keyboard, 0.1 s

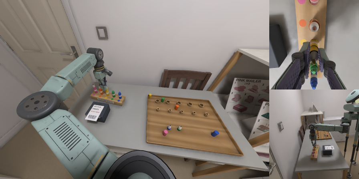R -229 445 528, 0 100 0, 28 0 96, 15. Base. Camera 581, 0 67 74, 100 0 0

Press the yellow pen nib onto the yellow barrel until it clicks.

> f5 x7
